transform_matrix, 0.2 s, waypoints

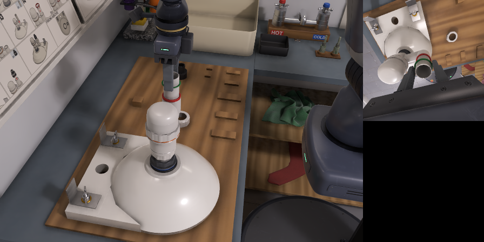R 524 113 1037, 0 0 -100, 2 -100 0, 44. Base. Camera 369 777 1494, 14 -75 -65, -98 -21 2
matrix: 1.000 0.015 -0.001 0.524 0.015 -1.000 -0.002 0.113 -0.001 0.002 -1.000 1.037; gripper: 0.044
base: 0.000 0.000 0.000

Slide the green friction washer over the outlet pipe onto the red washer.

matrix: 1.000 0.015 0.000 0.523 0.015 -1.000 -0.002 0.112 0.000 0.002 -1.000 1.022; gripper: 0.040
